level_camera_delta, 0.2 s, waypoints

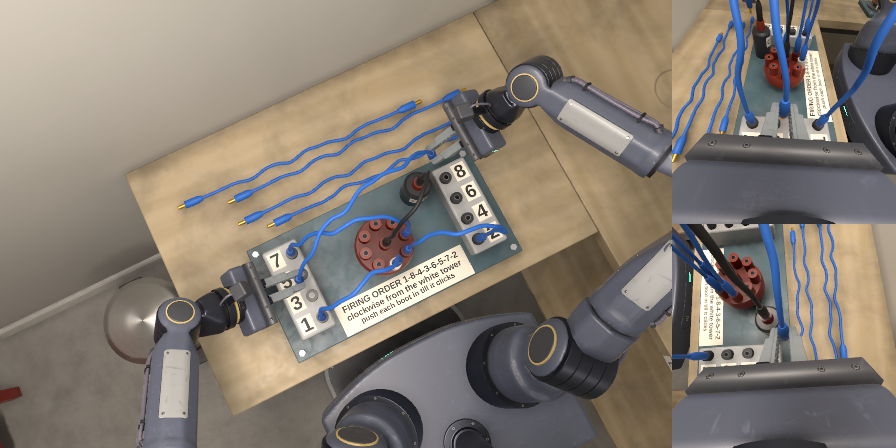R 182 995 292, -54 80 -27, -45 0 89, 14. L -74 1004 58, 77 55 34, 41 0 -91, 14. Base. Camera 1138, 0 99 16, 100 0 0

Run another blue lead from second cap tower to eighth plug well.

R515504490494501512487 L555497510501510497487 B500500500
